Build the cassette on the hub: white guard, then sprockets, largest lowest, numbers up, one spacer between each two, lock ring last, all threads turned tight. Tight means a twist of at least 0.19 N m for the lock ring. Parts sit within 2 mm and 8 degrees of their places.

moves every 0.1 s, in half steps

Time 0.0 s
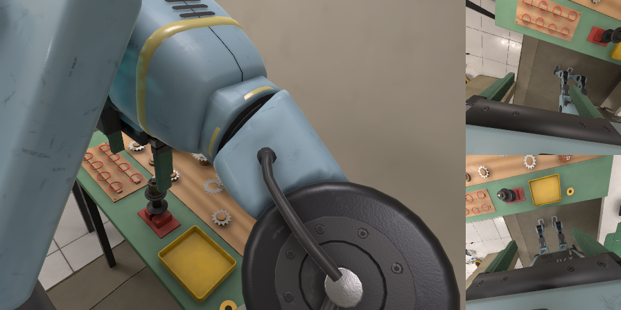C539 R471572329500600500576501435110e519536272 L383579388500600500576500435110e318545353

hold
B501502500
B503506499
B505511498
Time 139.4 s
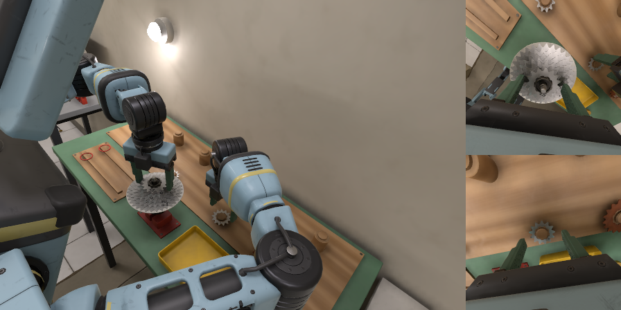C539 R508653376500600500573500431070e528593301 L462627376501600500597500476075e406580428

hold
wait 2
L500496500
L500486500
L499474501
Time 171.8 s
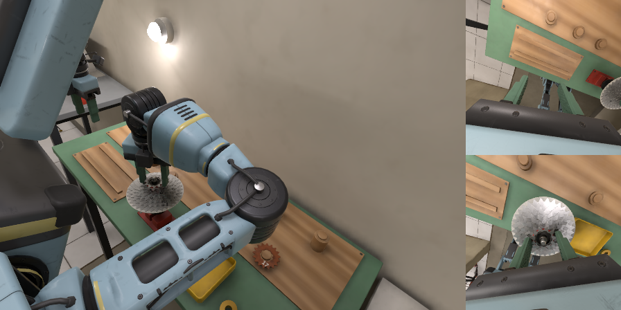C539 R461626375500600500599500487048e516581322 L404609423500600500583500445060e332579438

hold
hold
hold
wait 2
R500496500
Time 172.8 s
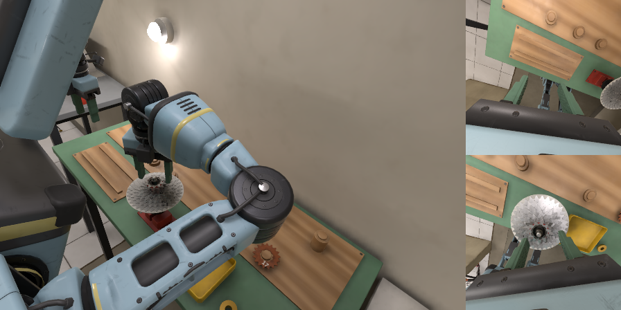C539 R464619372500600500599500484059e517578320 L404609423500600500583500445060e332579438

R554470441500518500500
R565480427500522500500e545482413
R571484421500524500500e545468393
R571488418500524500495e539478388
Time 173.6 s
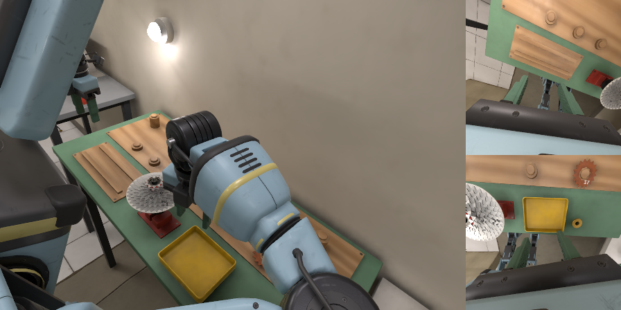C539 R492619339500600501588500453054e532576278 L404609423500600500583500445060e332579438

R557562435500518500500
R555566437499518499500
R557568438499518499500
R557568438500516500500e483528403
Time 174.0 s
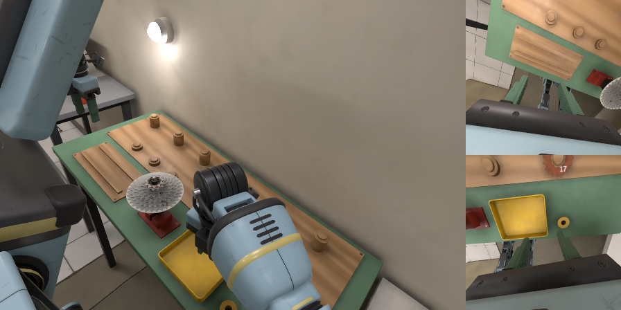C539 R504634325500600500581500442054e532586256 L404609423500600500583500445060e332579438

R554568438500516500500e477522406
R547568445500516500500e476522421
R537572458499514499500e481520445
R524566476499510499500
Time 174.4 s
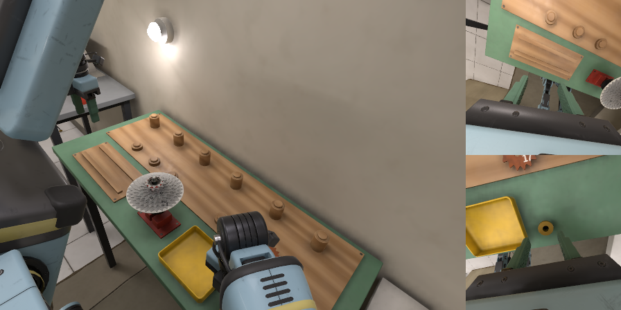C539 R513649314500600500574500433054e527591240 L404609423500600500583500445060e332579438

R511548491500508500500
R503530497
R500512500
hold
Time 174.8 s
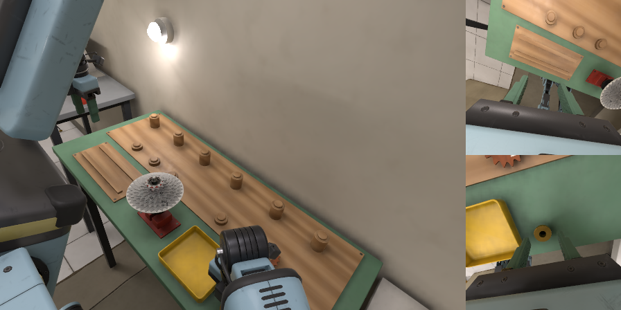C539 R514655314500600500573500431054e526593238 L404609423500600500583500445060e332579438

hold
hold
R497510500
R496522499
R496530499
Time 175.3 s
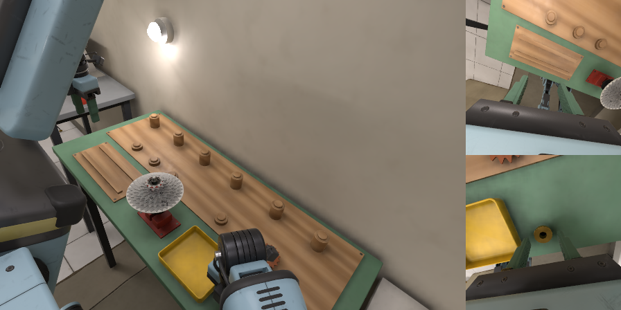C539 R513658314500600500573500431054e526593238 L404609423500600500583500445060e332579438

R497530500
R499524499
R500514500
R500506500
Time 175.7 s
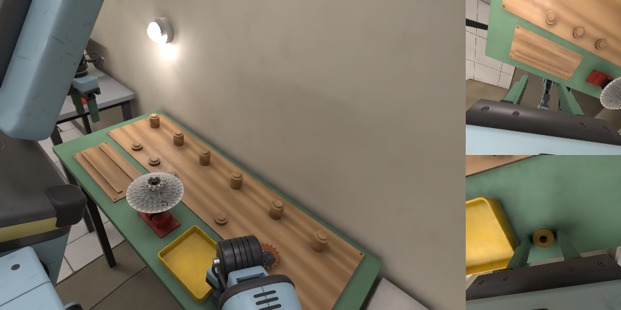C539 R513662314500600500573500431054e526595239 L404609423500600500583500445060e332579438

R500502500
hold
R500500500500500500491
hold
hold
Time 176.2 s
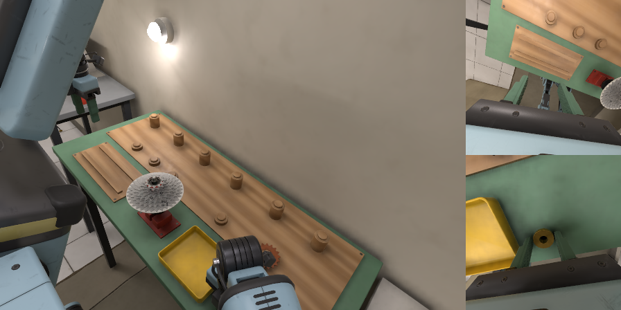C539 R513662314500600500573500431045e526595239 L404609423500600500583500445060e332579438

hold
R500500500500500500481
hold
hold
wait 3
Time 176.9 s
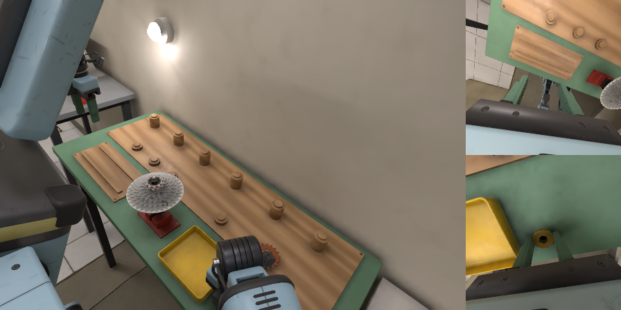C539 R513662314500600500573500431039e526595239 L404609423500600500583500445060e332579438

R500496500
R500488500
R494474506
R485458519500496500500
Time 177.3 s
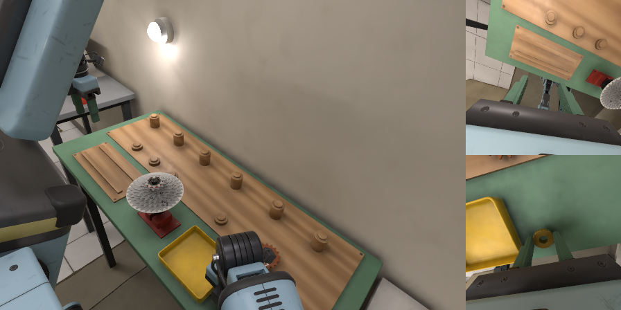C539 R512658314500600500573500432039e526594239 L404609423500600500583500445060e332579438

R470448535500490500500
R457444550500486500500
R447444560499484499500e526480586
R445444563500484500500e520474597
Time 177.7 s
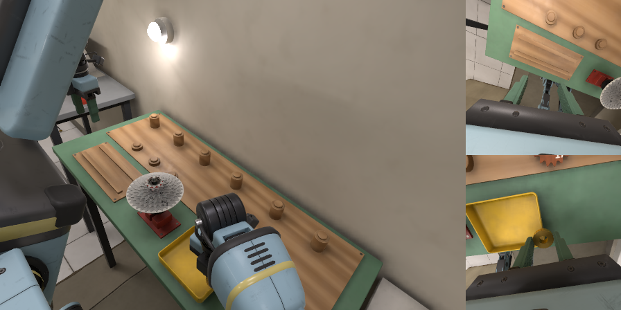C539 R502646326500600500580500440039e531591252 L404609423500600500583500445060e332579438

R445444566500484500500
R445444563500482500500
R443442565500482500500
R443444565500482500500
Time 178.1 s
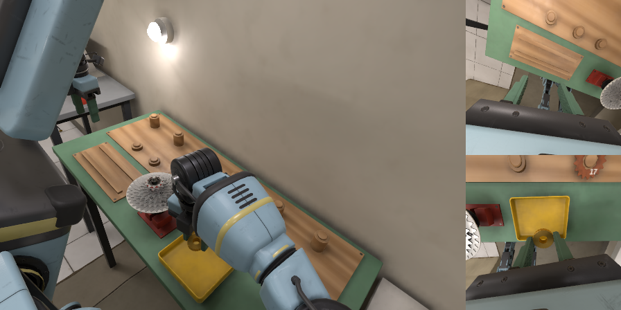C539 R491634340500600500587499451039e533586274 L404609423500600500583500445060e332579438

R443444565501484501500e488464594
R443444565501484501500e479462594
R443444565500482500500e475460590
R445448563500482500500
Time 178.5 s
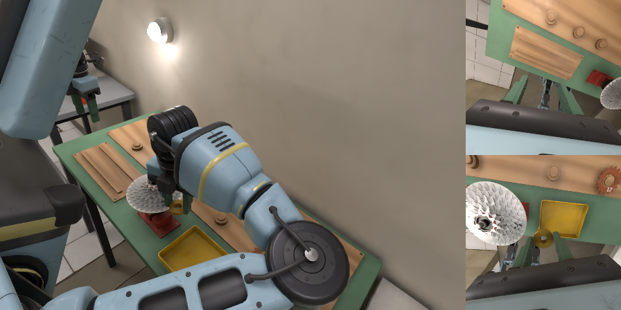C539 R479621355501600500593499462039e529578295 L404609423500600500583500445060e332579438

R445456563500484500500
R445474563500486500500
R447486563501486501500
R449500559501488501500
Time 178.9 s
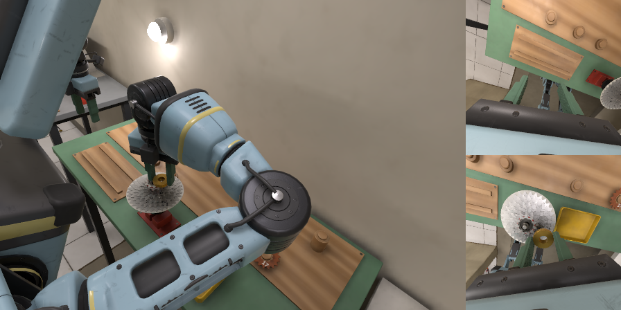C539 R467616369500600500596500473039e521573313 L404609423500600500583500445060e332579438

R458506549500492500500
R470506535500494500500
R483504520e486494517
hold
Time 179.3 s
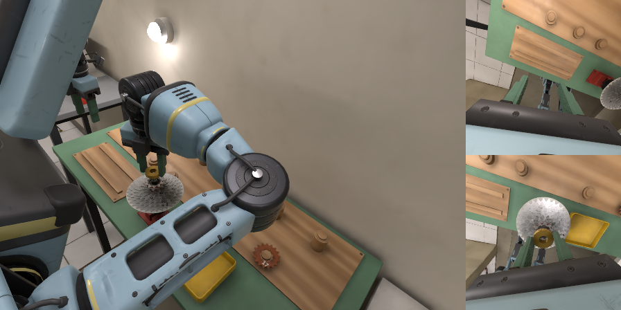C539 R461617375500600499597500476039e515573322 L404609423500600500583500445060e332579438

hold
hold
hold
R500510500
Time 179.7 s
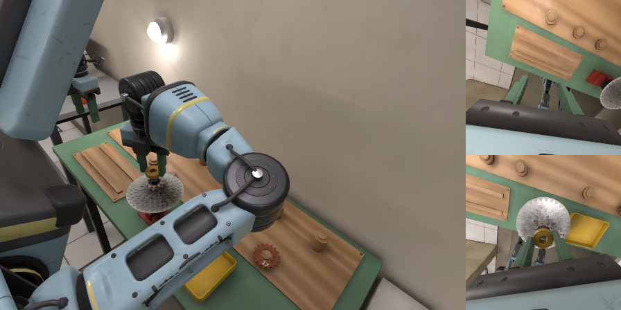C539 R462617375500600500597500476039e515573321 L404609423500600500583500445060e332579438

R500520500
R501526501
R501526501501500501500
R500518500
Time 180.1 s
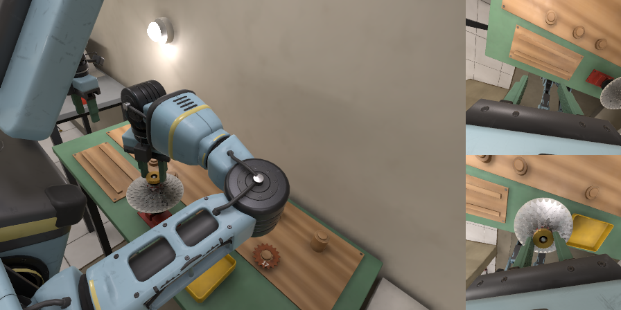C539 R462623375499600500597501476039e516576322 L404609423500600500583500445060e332579438

R500512500
hold
hold
R501504501500544500500
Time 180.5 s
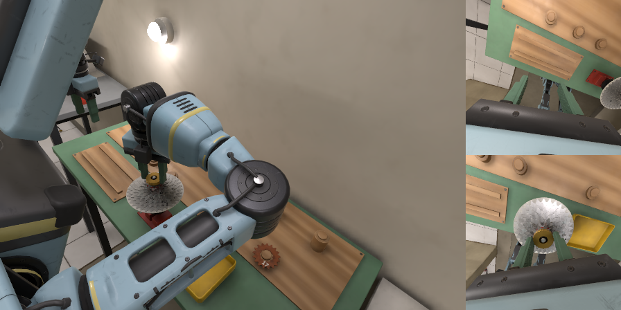C539 R462623375499600500596501473039e516576321 L404609423500600500583500445060e332579438

R501504501500590500500
R501504501500608500500
R500504500500606500500e500480494
R500504500500608500500
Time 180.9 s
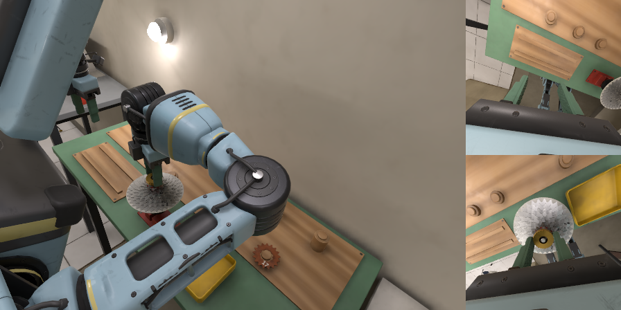C539 R462623375500600500549500413039e516573321 L404609423500600500583500445060e332579438

R500504500500610500500
R500504500500610500500
R500504500500606500500
R500504500500606500500
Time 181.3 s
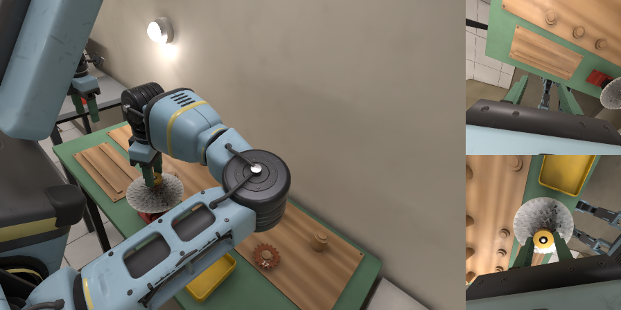C539 R462623375500600500471500404039e516570320 L404609423500600500583500445060e332579438

R500504500500608500500e496478496
R500504500501610499500
R499504501501608499500
R499504501500608500500
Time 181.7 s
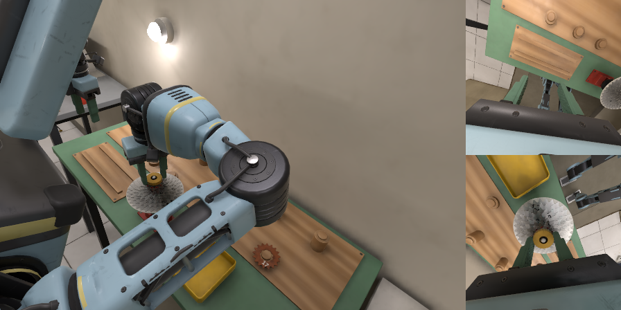C539 R462623375500600500411500455039e515566319 L404609423500600500583500445060e332579438

R499504501500608500500
R499504501501608499500e493474496
R499504501501608499500
R499504501500608500500
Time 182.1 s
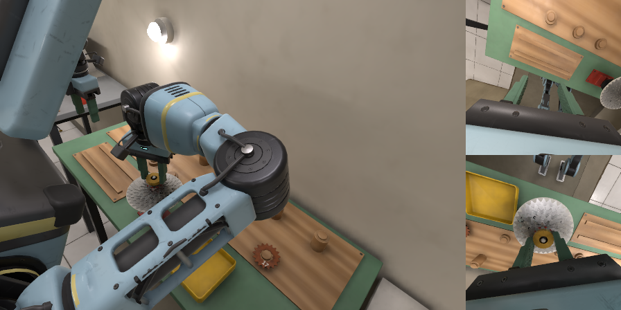C539 R462623375500600500406500533039e513561319 L404609423500600500583500445060e332579438

R499504501500608500500
R499504501501610499500e487470496
R499504501500608500500
R499504501500606500500
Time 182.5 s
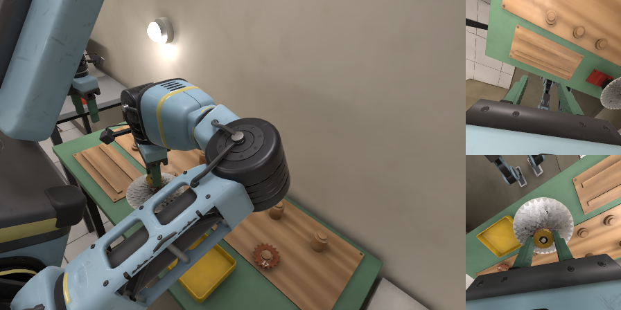C539 R461623375500600500459500591039e511556318 L404609423500600500583500445060e332579438

R500504503500608500500
R500504503501608501500
R500504503503604500500e482468496
R500504503500582500500
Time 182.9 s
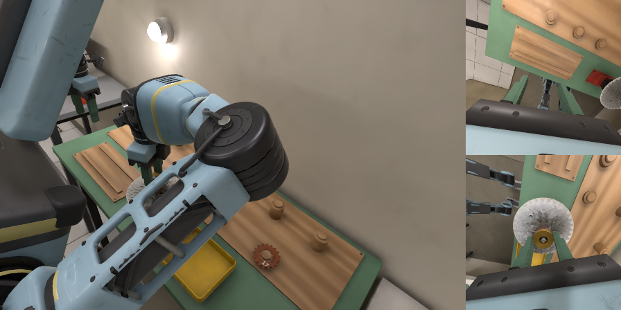C539 R462623375500600500533500594039e508550317 L404609423500600500583500445060e332579438

R500504503500558500500
R500504503501548499500
R499504501500546500500e482474499
R499504501500538500500e459446494
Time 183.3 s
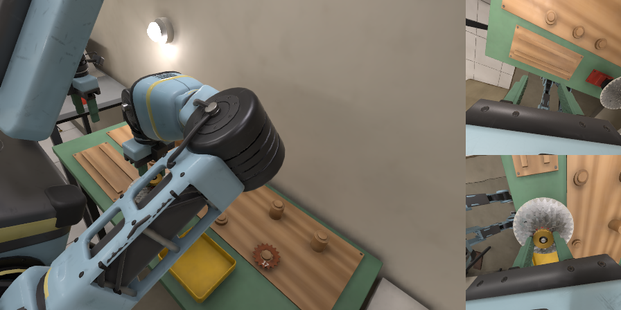C539 R462623375500600500564500577039e505545316 L404609423500600500583500445060e332579438

R499504501501522499500
Re484482499
hold
R499504501501500501500
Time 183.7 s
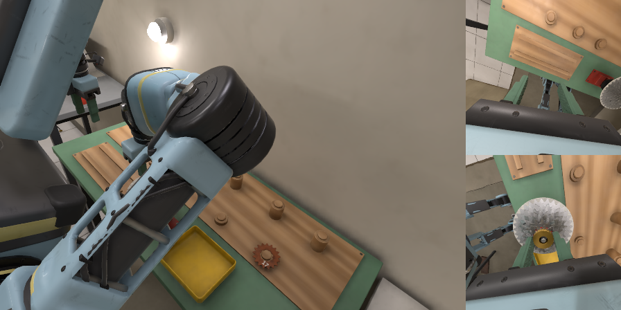C539 R462623375500600500569500572039e501539316 L404609423500600500583500445060e332579438

hold
R500500500500500500500
hold
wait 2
R500500500500500500512
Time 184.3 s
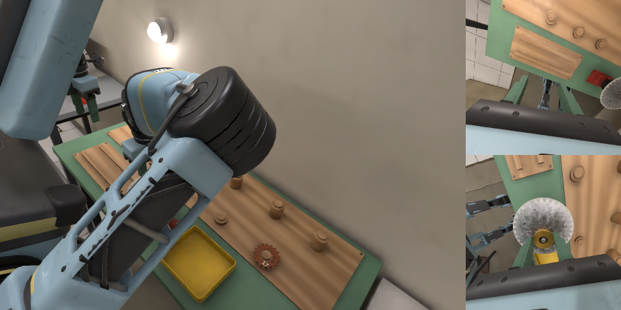C539 R462623375500600500569500572039e501539315 L404609423500600500583500445060e332579438

hold
hold
hold
R500500500500492500500
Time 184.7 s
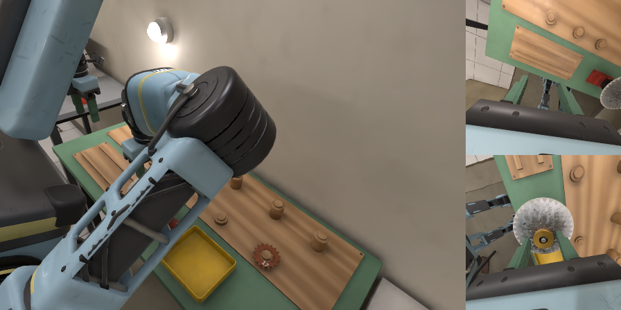C539 R462623375500600500568500573051e501539315 L404609423500600500583500445060e332579438

R499502501500456500500
R499504501500418500500
R501502501500400500500
R501500501500396500500
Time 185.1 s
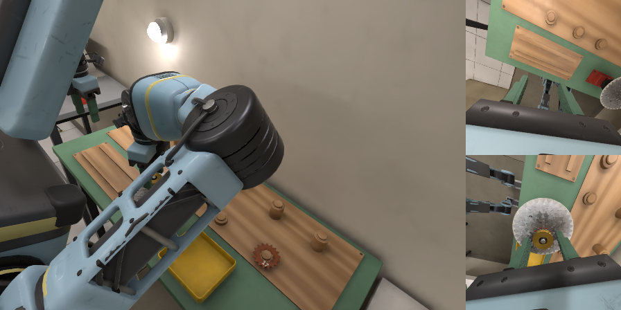C539 R461624375500600500515500599051e505545316 L404609423500600500583500445060e332579438

R500500500500394500500
R500500500500394500500
R500500500499396499500e513522504
R500500500499398499500
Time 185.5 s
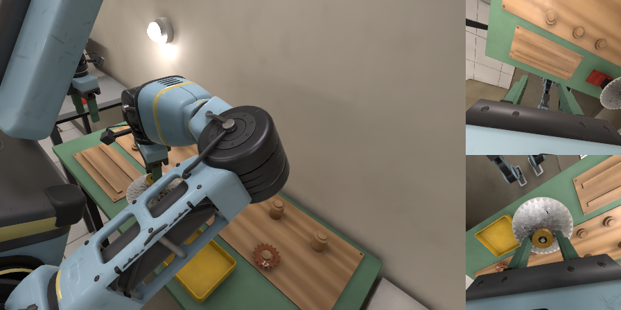C539 R462624375500600500440500580051e509551317 L404609423500600500583500445060e332579438

R500500500500396500500
R500500500500394500500
R501500499500396500500
R499500499500396500500e509522503
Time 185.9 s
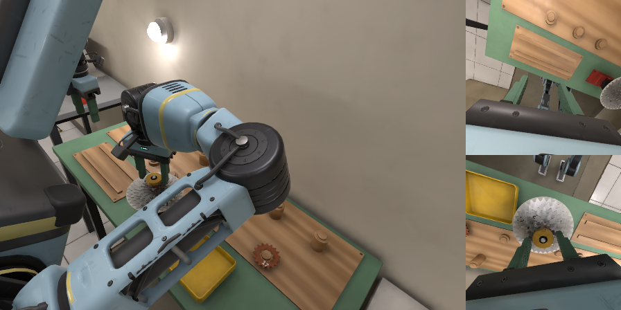C539 R462624375500600500401500514051e512558318 L404609423500600500583500445060e332579438

R500500500500394500500
R500500500499396499500
R500500500499396499500e507520504
R500500500500396500500
